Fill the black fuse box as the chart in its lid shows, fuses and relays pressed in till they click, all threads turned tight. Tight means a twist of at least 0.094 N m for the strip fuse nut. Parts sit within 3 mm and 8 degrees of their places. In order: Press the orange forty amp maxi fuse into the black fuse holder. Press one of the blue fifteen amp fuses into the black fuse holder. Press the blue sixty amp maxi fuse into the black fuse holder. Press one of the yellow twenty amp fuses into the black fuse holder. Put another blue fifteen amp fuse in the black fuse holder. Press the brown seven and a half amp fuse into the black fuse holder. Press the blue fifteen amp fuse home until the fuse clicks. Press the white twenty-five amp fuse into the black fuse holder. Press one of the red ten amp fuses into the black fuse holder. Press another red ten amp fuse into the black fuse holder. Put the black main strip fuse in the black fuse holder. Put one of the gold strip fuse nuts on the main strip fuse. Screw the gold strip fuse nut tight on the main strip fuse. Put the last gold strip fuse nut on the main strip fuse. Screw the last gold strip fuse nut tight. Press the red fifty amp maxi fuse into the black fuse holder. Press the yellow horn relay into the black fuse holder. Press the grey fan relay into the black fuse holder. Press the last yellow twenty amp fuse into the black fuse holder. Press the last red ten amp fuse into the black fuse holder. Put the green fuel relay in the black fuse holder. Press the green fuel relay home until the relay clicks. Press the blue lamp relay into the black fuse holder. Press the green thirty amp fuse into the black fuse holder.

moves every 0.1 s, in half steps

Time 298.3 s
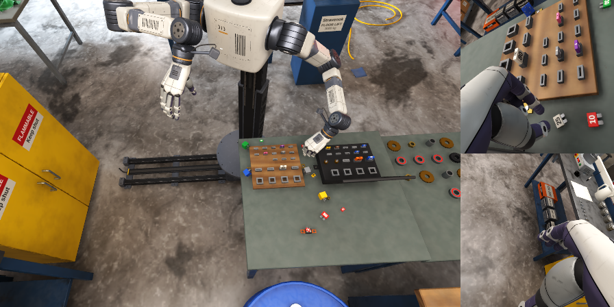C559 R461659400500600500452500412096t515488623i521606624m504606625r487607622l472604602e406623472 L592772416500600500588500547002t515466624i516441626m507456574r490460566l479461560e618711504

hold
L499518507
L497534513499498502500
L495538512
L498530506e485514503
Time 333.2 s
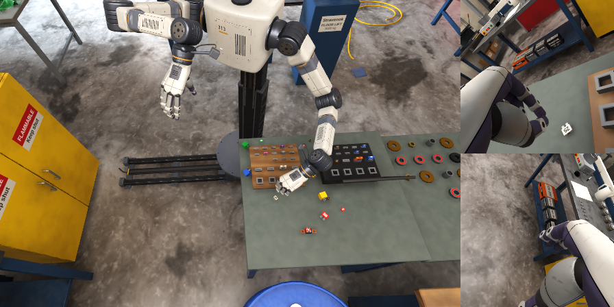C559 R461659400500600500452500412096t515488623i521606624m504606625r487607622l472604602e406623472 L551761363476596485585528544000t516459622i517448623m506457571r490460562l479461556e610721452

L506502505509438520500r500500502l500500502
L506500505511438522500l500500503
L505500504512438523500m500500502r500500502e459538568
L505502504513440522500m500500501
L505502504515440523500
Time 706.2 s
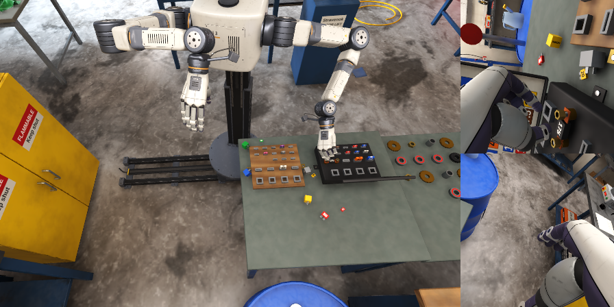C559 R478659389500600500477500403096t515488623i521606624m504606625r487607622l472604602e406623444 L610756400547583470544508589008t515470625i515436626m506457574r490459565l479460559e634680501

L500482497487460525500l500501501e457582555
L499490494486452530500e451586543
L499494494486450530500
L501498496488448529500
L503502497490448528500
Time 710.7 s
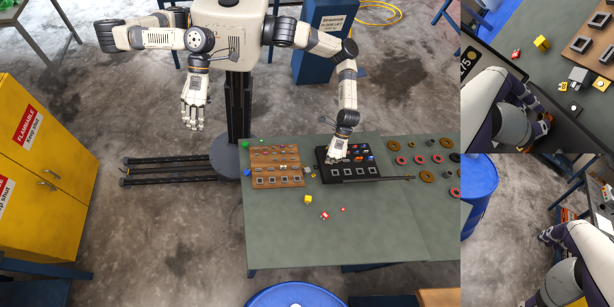C559 R478659389500600500477500403096t515488623i521606624m504606625r487607622l472604602e406623444 L610764399500600501534499594000t515464624i516442625m506456568r491460559l479461554e629694499

L500500500499548502500m500500497r500499498l500499498
L500500500499526502500
Lt500490497i502509497m500500499r500500499
Lt499499500i500501500m500500501r500501501l500501501
L498500499500498500500t499502500i500498500m500500502l500501501
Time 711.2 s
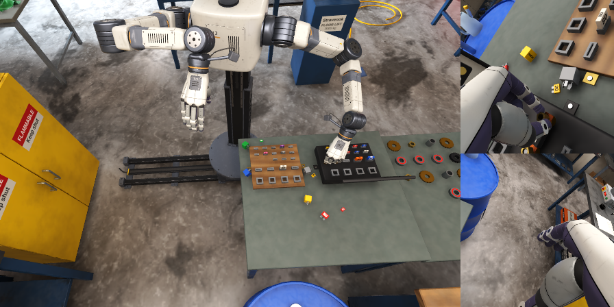C559 R478659389500600500477500403096t515488623i521606624m504606625r487607622l472604602e406623444 L610764399499600500554500584001t517465625i516441626m506456566r491460558l479461553e631691495

L498500499500496500500t499504500i499496500
L500500500500486500500t498506500i499495500m500500502r500500502l500500502
L500500500500466500500t499505500i499496500m500501503l501501502
L499498502501446498500t499503500m500502504r499499504l500500505e482526534
L499496502500432500500m500501504r499500504e454568545
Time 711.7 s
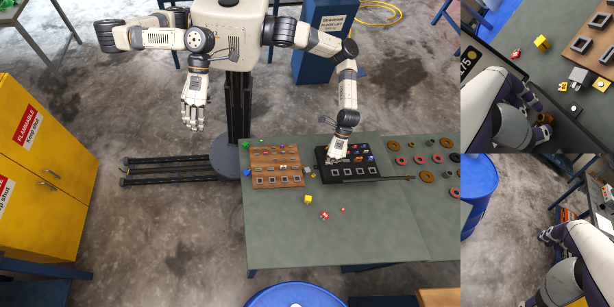C559 R478659389500600500477500403096t515488623i521606624m504606625r487607622l472604602e406623444 L610764399500600501528499596009t515471625i515436626m507457571r490460562l479461557e629693499

L500496500500422500500t500499500r499499503
L500496500498414499500m500500502r500500502l501500502
L500496497500408497500m500499502r500500502
L500500497501406498500
L500500497500406500500
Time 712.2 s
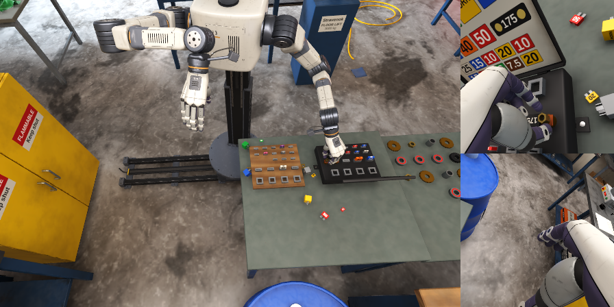C559 R478659389500600500477500403096t515488623i521606624m504606625r487607622l472604602e406623444 L610763399499600500449500586009t515470625i515435626m507457574r490460565l479461559e608719504

L500500500500408500500r500500501
L500500500501408498500
L500502500501408498500
L498502499503412500500
L497502500503428500500
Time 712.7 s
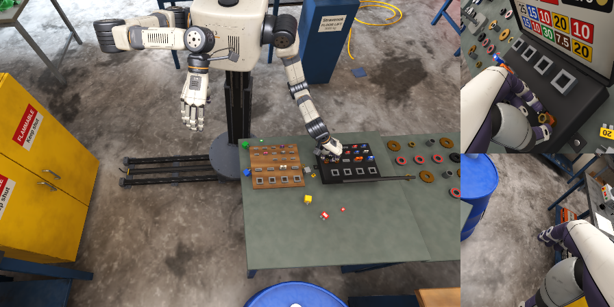C559 R478659389500600500477500403096t515488623i521606624m504606625r487607622l472604602e406623444 L610763399499600499402500521009t515470625i515435626m507457574r490460566l479461559e584735488

L498502499503450500500
L500502500503474500500
hold
hold
hold
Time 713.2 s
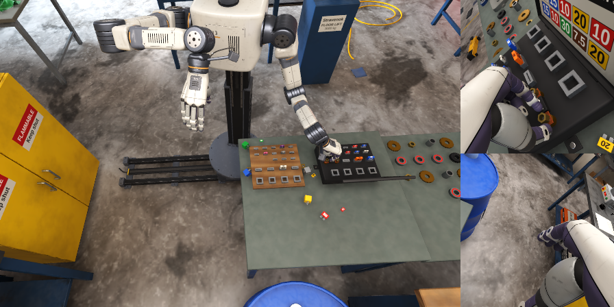C559 R478659389500600500477500403096t515488623i521606624m504606625r487607622l472604602e406623444 L610763399500600500400500504009t515470625i515435626m507457574r490460566l479461559e579737481

L500504500501490498500e501500493
L499506502501482498500t500494500i501506500
L500504500
Lt500494500i501506500
L502502501t500494500i501507500
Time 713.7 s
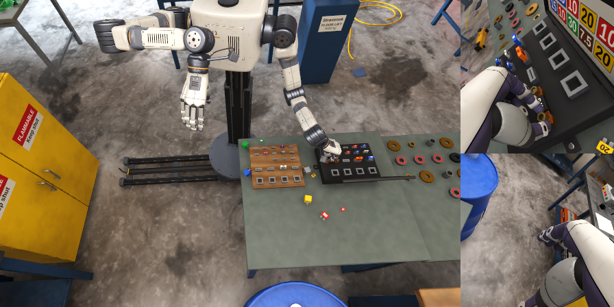C559 R477659389500600500477500403096t515488623i521606624m504606625r487607622l472604602e406623444 L610764399501600500400501496002t515466625i516440626m507456574r490460566l479461559e578737479

L502502501500506500500t500496499i500505499
L500504500500526500500t500490496i501510496m500500498r500500498l500500499
L500504500500550500500t501483493i502516493m500500497r500500497l500500497
L500504500500574503500t501481493i503517493m500500497l501500497
L502502501500590503500i503517493m500500497r500500497e577466580
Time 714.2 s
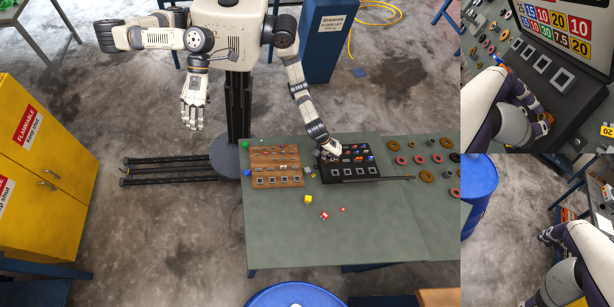C559 R477659389500600500477500403096t515488623i521606624m504606625r487607622l472604602e406623444 L610764399500600500407500537000t515464624i516442625m507456571r490460563l479461557e584735488

L500502500500598500500m500500497r500500497l501499497
L500502500500598500500m500500497
L499502502499596502500m500500497r500500497l500500498e599424559
L499502502499598502500m500500497r500499497l500500498
L499502502499596502500
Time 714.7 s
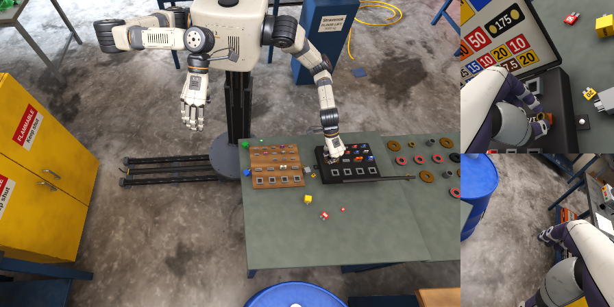C559 R478659389500600500477500403096t515488623i521606624m504606625r487607622l472604602e406623444 L610764399501600500470500595000t515464624i516442625m507456566r490460559l479460553e609718505

L499502502499596502500t502483494m500500497r500499498l500499498
L500500500499590502500
L502502501502582501500e573392456
L500502500502572501500m500499498r499499499l500499499
L500502500499560502500
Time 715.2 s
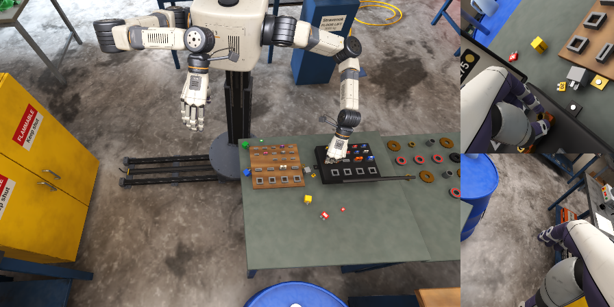C559 R478659389500600500477500403096t515488623i521606624m504606625r487607622l472604602e406623444 L610764399501600500543500590000t515464624i516442625m507455563r490459557l478459551e631690498

L499500502499540502500
L499500502500520500500r500499499
Lt501491497i502509497
Lt501500500i500501500r500501500
L499502502500498500500t501502500i500498500r500501501
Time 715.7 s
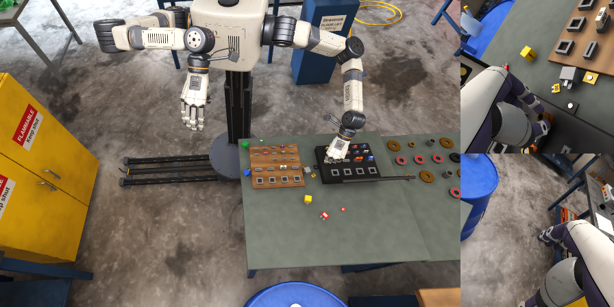C559 R478659389500600500477500403096t515488623i521606624m504606625r487607622l472604602e406623444 L610764399500600500555500584002t515465625i516440626m507455563r490458556l478459551e632689495

Lt501504500i499496500
L500500500500484500500t501506500i499495500m500500502r500500502l500501501
L501500498500462500500t500505500i499496500m500503504r500500504l501503503
L500498500500446500500i500498500m500500505r500501503l501502505e483530536
L499496502500434500500m500502506r500501506e456574549
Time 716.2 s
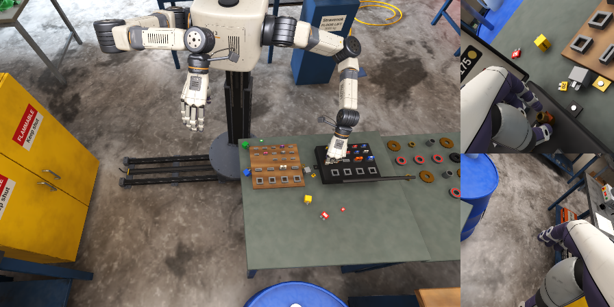C559 R478659389500600500477500403096t515488623i521606624m504606625r487607622l472604602e406623444 L610764399500600500533500594010t516471624i515435626m507457566r490459560l479461554e630691499

L500496500500426500500i500501500m499500507
L500496497498418499500r500500504l500500502
L500498497498410499500r500500502l500500502
L500498497500408500500m500499502r500500502
L501498498500408500500l500500502
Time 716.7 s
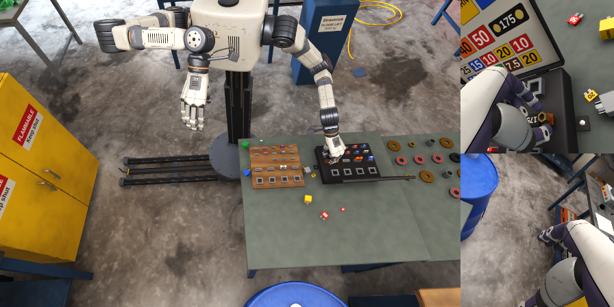C559 R478659389500600500477500403096t515488623i521606624m504606625r487607622l472604602e406623444 L610763399500600500451500587010t515471624i515436626m506457574r490460566l478461558e610717505

L500500500501408498500
L500502500501406498500
L498502499501406498500
L498502499503410500500
L498500499503428500500e445524431
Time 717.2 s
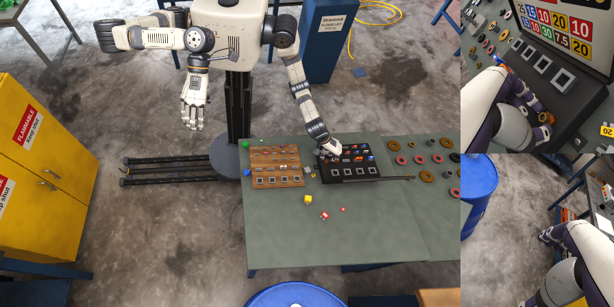C559 R477659389500600500477500403096t515488623i521606624m504606625r487607622l472604602e406623444 L610763399500600499403500523010t515471624i515436626m506456574r490460566l478461559e586735488

L500500500501448498500
L502500501501472498500
L500502500
hold
L500500500500500500500
L500502500
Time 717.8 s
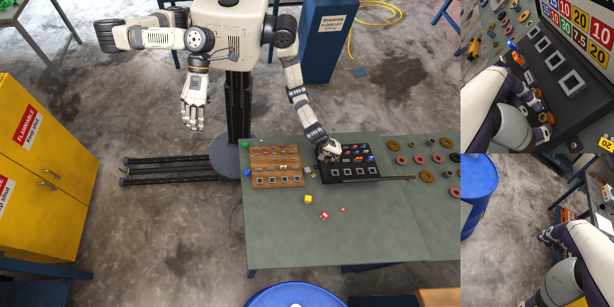C559 R478659389500600500477500403096t515488623i521606624m504606625r487607622l472604602e406623444 L610763399500600500400500505010t515471624i515436626m506456574r490460566l478461559e581736482

L500504500502498501500
L500508500502496501500t500495500i501506500
hold
L498504499499502502500t500495500i501507500
Lt500495500i501507500
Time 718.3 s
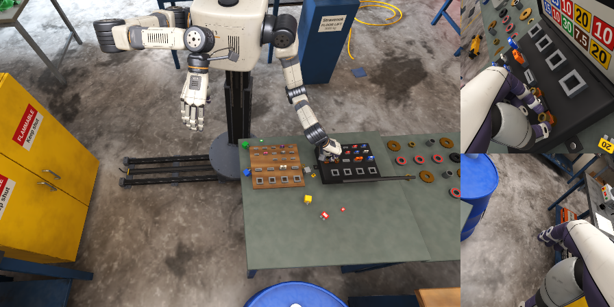C559 R477659389500600500477500403096t515488623i521606624m504606625r487607622l472604602e406623444 L611764399500600500400500503003t515467625i516440626m506456574r490460566l478461559e581736481

L498504499502506501500t499500500
L498506499502526501500t500494498i501508497m500500499r500500499
L498506499500548500500t501488496i502514494m500500497r500500497l501499498
L497506500500570500500t502482494i503518492e559476567
L497504500502586501500m500500497r500500497l501499497
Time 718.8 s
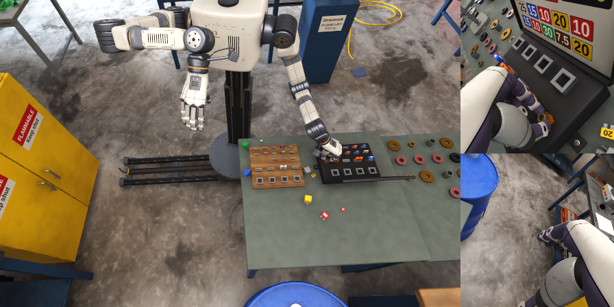C559 R477659389500600500477500403096t515488623i521606624m504606625r487607622l472604602e406623444 L611764399501600500406501534001t515466624i516443626m506456572r490460564l479460558e588734490

L497504500500594503500t502482494i503518493m500500497r500500497
L497504500500594503500m500500497r500500497l500500498
L497504500499594502500m500500497r500500497l500500498
L499504502499596502500
L499502502500596500500t502484494m500500497r500499497l500499498
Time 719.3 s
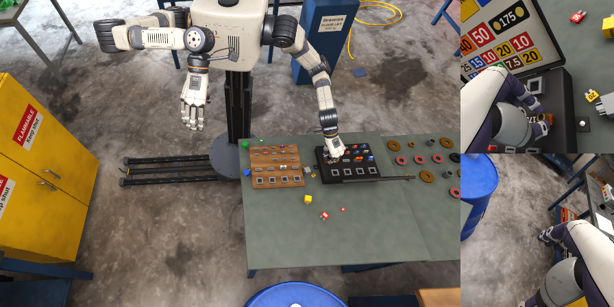C559 R477659389500600500477500403096t515488623i521606624m504606625r487607622l472604602e406623444 L610764399500600500464500593001t515465624i516442626m506456568r490460560l479460554e610717504

L499504502502594501500
L499504502500588503500
L499504502500580503500m500500497r500499498l500499498
L499502502499570502500
L499502502500558500500
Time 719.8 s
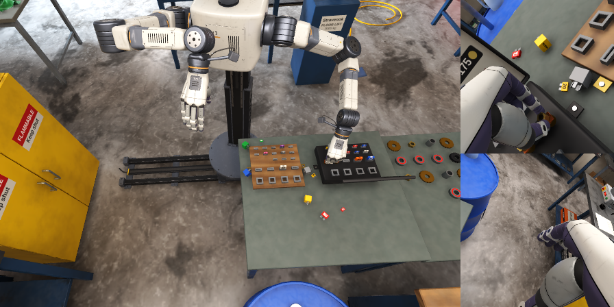C559 R478659389500600500477500403096t515488623i521606624m504606625r487607622l472604602e406623444 L610764399501600500538500592001t515465624i516442626m507456564r490459557l478458552e631689497

L499502502500538500500m500499499r499499499
L499502502500520500500i503518493
Lt501492498i501508497
Lt500500499i500499500m500501500r501501500
L499502502502498501500t500502500i500498500
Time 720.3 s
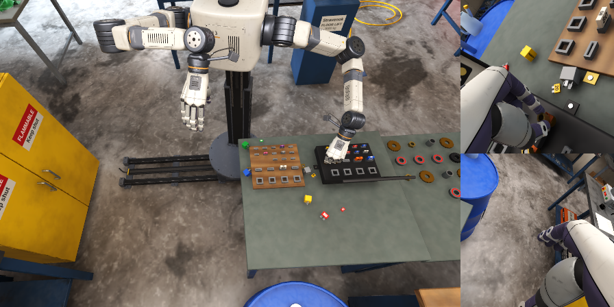C559 R478659389500600500477500403096t515488623i521606624m504606625r487607622l472604602e406623444 L610764399501600500554500584002t515466624i516442626m507455563r490458556l478458551e632688494

L499502502502496501500t500504500i499496500
L500500500500482500500t500506500i499494499m500501503r500501502l500501502
L500500500500462500500m500500504r499499504l501502503
L500498500500444500500t501502501i500497500m500500504r499501505l501502506e479538537
L499496502500432500500m500500507l500500504e452580551
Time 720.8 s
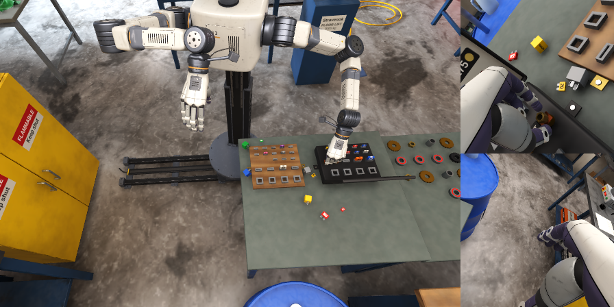C559 R478659389500600500477500403096t515488623i521606624m504606625r487607622l472604602e406623444 L610764399500600501532499595011t515472624i515435625m507456567r490459560l479460555e631691498

L500496500500422500500t500499500i500501500r500502504l500500503
L501496498498414499500m500500505l500500502
L501498498498408499500r500500502
L500498497500406500500m499500502r500500502l500500501
L500500497501406498500r500499502l500500501
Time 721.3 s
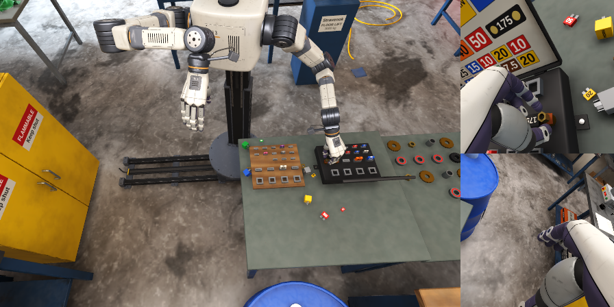C559 R478659389500600500477500403096t515488623i521606624m504606625r487607622l472604602e406623444 L610763399499600500455499589010t515471624i515435625m507456573r490461564l478460558e609718504

L500500497501408498500
L500500500501408498500
L500502500501408498500l501501501
L498502499503414500500e431538424
L498502499503432500500
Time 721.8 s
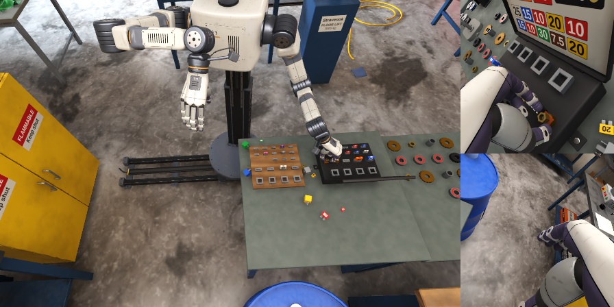C559 R477659389500600500477500403096t515488623i521606624m504606625r487607622l472604602e406623444 L610763399499600499403499526009t515471624i515435625m506457574r490460566l479461560e587734488

L500502500503452500500
L500502500503476500500
L502500501501492498500
hold
hold
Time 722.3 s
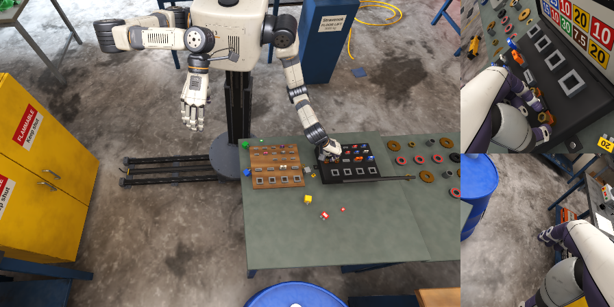C559 R478659389500600500477500403096t515488623i521606624m504606625r487607622l472604602e406623444 L610764399500600500400500504009t515471624i515435625m506457574r490460566l479461560e582736481

L500504500
L500506500500500500500t500496500i500505500
hold
Lt500496500i501505500
L500504500500502500500t500496500i501506500
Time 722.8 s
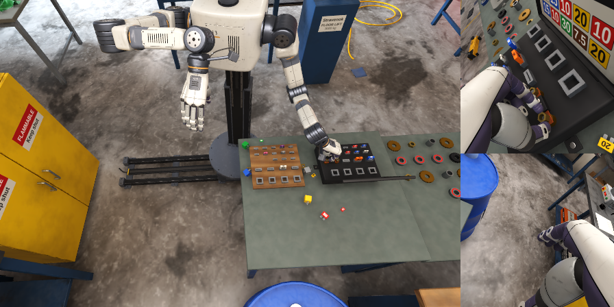C559 R478659389500600500477500403096t515488623i521606624m504606625r487607622l472604602e406623444 L610764399500600500400500504004t515467624i515439626m506457574r490460566l479461560e582736482

L500504500500508500500i501506500
L498504499502526501500t500501500i501506500
L498506499502548501500t501497499i501505498
L500506500502570501500t501490497i502511496m500500498r500500498l500500498e560474566
L499506502500586503500t501483495i503517493m501500497r500500497
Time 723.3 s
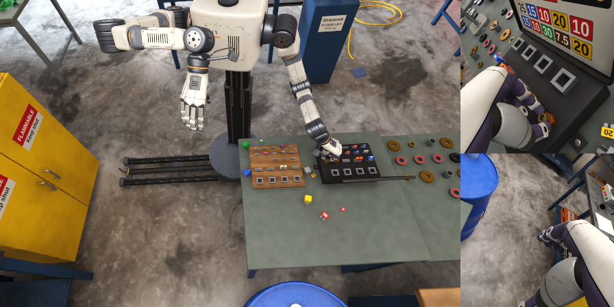C559 R477659389500600500477500403096t515488623i521606624m504606625r487607622l472604602e406623444 L611764399501600500406500535002t516466624i516442626m506456574r490460566l479461559e589733490

L497506500500594503500t501483494i503517493l501500497
L497504500499596502500t501483494i503517493m500500497r500500497l501499497e591434565
L497504500499594502500m500500497r500500497
L497504500500594500500m500500497r500500497l500500498
L497504500500596500500i502518493m500500497r500500497l500500498
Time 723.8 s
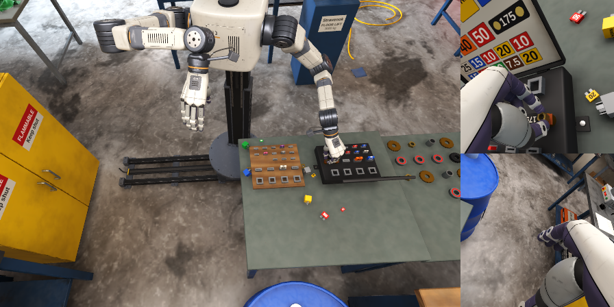C559 R478659389500600500477500403096t515488623i521606624m504606625r487607622l472604602e406623444 L611764399501600500464500593000t514464624i517442626m506456569r490460561l479460555e612715504

L499504502500594503500
L497504503500586503500t504485495m500500497r500499497l500499498
L497504503502576501500
L499502502502568501500m500500497l500499498
L500502503502558501500
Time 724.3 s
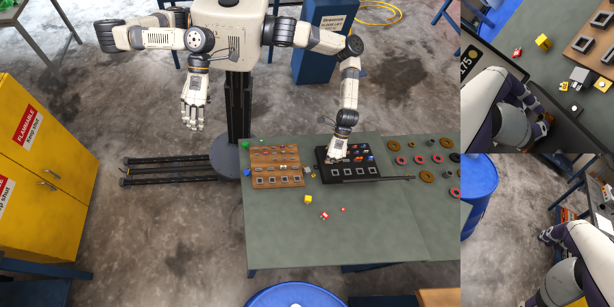C559 R478659389500600500477500403096t515488623i521606624m504606625r487607622l472604602e406623444 L610764399501600501537499593000t514465624i516442626m507456565r490459557l478459552e633686496

L500502503499542502500m500499498r500499499
L499502502499522502500
Lt502491498i502510497
Lt500499500i500501500m500501501r500501500
Lt500502500i500498500
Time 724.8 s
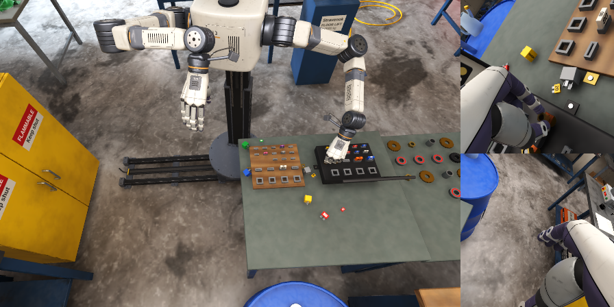C559 R478659389500600500477500403096t515488623i521606624m504606625r487607622l472604602e406623444 L610764399500600500554500584002t515466624i516441626m507456564r490459557l478459552e633685493

L499504502500498500500t500504500i499496500
L499502502500486500500t500505499i499494499m500500502r500500502l500500502
L500502503500466500500t501506500m500500505r500499504l500501503
L500500500500448500500t501503501i500497500m500500504r500500505e489522532
L497496500500436500500m500502504l501503503e463570550
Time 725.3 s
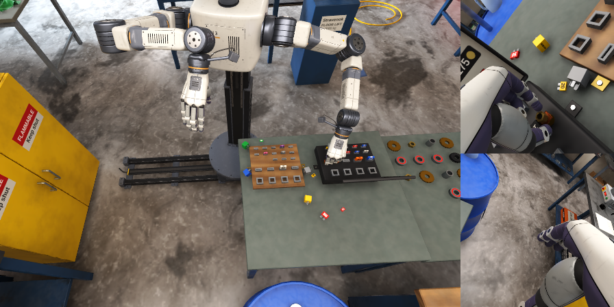C559 R478659389500600500477500403096t515488623i521606624m504606625r487607622l472604602e406623444 L610765400500600500529500596011t515472624i515435626m507456569r491459561l478460554e633686497

L498496499500430500500t500499500i500501500m500501504l501502503
L501496498500422500500r499500502
L501498498500412500500l500500502
L501498498498408499500m500499502r500500502
L501500498501408498500r500500502l500500501
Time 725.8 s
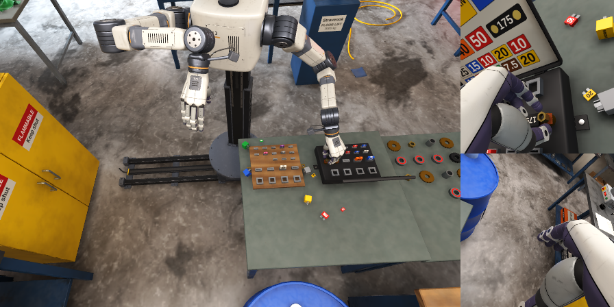C559 R478659389500600500477500403096t515488623i521606624m504606625r487607622l472604602e406623444 L610764400499600500454500589009t515471624i515436625m507457573r490460564l479462558e613714505

L500500500501408498500r500500502l500499501
L498500499501408498500m499500501
L500500500501408498500r500500501l500499501
L500502500501410498500
L498502499503424500500e441530430
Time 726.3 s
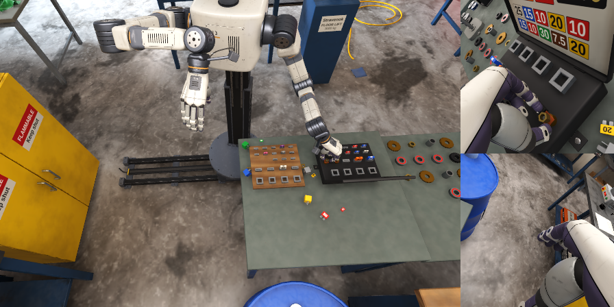C559 R478659389500600500477500403096t515488623i521606624m504606625r487607622l472604602e406623444 L610764399499600499403500525009t515470624i515436625m506457574r490460566l478461559e590733490

L498502499503442500500
L503500500503468500500
L502500501501488498500
hold
hold
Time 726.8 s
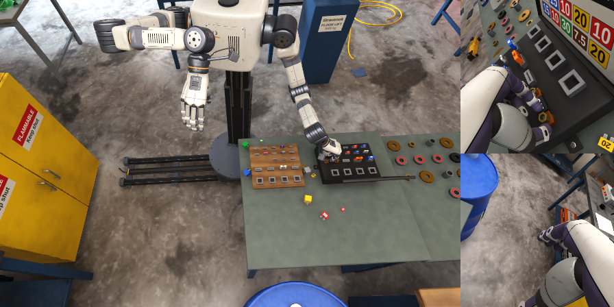C559 R478659389500600500477500403096t515488623i521606624m504606625r487607622l472604602e406623444 L610763400500600500400500504009t515470624i515436625m506457574r490460566l478461559e584735482

L500506500502500501500
L501508498t500496500i500505500
L501506498
L498506499t500496500i501505500
L497506500502502501500t500496500i501506500
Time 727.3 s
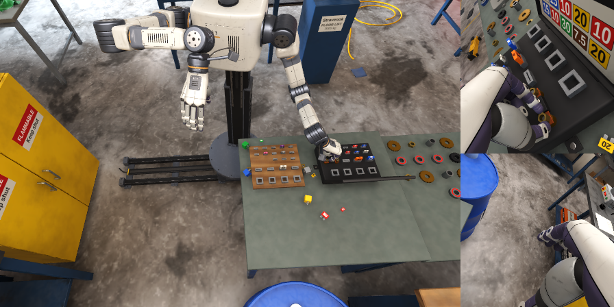C559 R478659389500600500477500403096t515488623i521606624m504606625r487607622l472604602e406623444 L611764399500600500400500504004t515467624i515439626m506457574r490460566l478461559e584735482

L497506500502508501500t500499500i501506500
L498506499502526501500t500502500i501507500
L498508499500548503500t500497499i501506498
L499508502500570503500t501490497i502511495m500500498r500500498l501500499
L497508500502586501500t501483495i503517493m501500497r500500497l501500497e575458575
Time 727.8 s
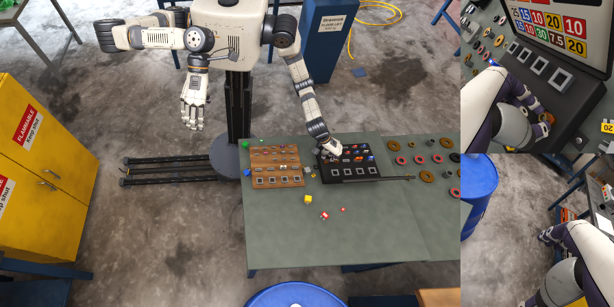C559 R478659389500600500477500403096t515488623i521606624m504606625r487607622l472604602e406623444 L611764399500600501410500543001t516466624i516442626m506457573r490460565l479461559e591732490

L497508500500594500500t501483494i503519492e588442573
L497506500500594503500i503518493m500500497r500500497l501500497
L497506500500594503500m500500497r500500497
L497506500500594503500m500500497l501499498
L497504503499596502500t503484495m500500497r500500497l500500498
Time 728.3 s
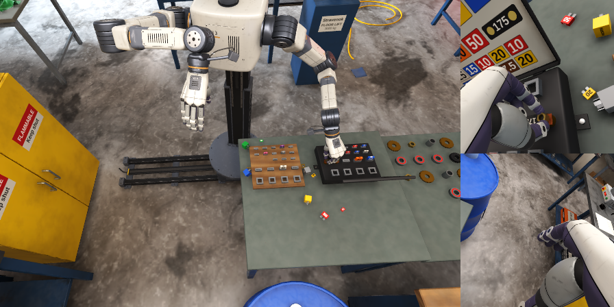C559 R478659389500600500477500403096t515488623i521606624m504606625r487607622l472604602e406623444 L610764399501600501473499596000t514465624i516443626m507457568r490460561l479460555e614713504

L497504503499594502500
L497504503502586501500m500500497r500499497l500500498
L497506503502576501500
L497506503502566501500m500500497r500499498l500499498
L500504503502556501500
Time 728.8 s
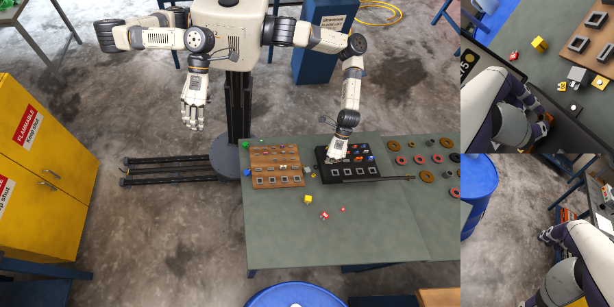C559 R478659389500600500477500403096t515488623i521606624m504606625r487607622l472604602e406623444 L610764399501600501542499591000t514465624i516443626m507456565r490459557l479460552e633685495

L500504503499542502500
L500504503499524502500i503517493m500499499r499499499l500499499
Lt502491497i502510497r500499500l500499500
Lt500499500i500501500m500500501r500500501l500500501
L497504503502498501500t500502500i500498500m500501501r500501501l500501501
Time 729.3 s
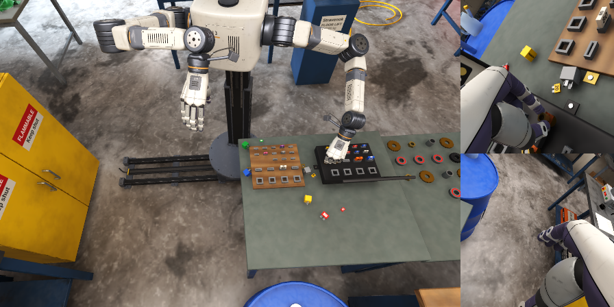C559 R478659389500600500477500403096t515488623i521606624m504606625r487607622l472604602e406623444 L610764399501600500554500584002t514466624i516441626m507456564r490458557l478459552e634684492

Lt499504500i499496500
L499504502500488500500t500505500i499494499m500500502r500501501l500501501
L499502502500466500500t501506500m500500505r500500502l501502503e492516525
L500502503500446500500t502506501m500500504r500500506l501501505e476550545
L500498500500434500500t501501500i500499500r500500505e455584554
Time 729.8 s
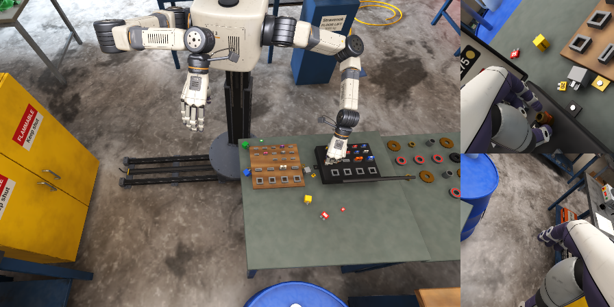C559 R478659389500600500477500403096t515488623i521606624m504606625r487607622l472604602e406623444 L610765400500600501528499596012t515473624i515435625m507456569r490460562l479461556e632688497

L500496500500428500500m500500502r500500504
L498496499498420499500t500498500i500501500r500500502l500500502
L500496497500412497500m499500502r500500502
L500498497501406498500m499500502r500500502l500500502
L501500498500406500500m500500502
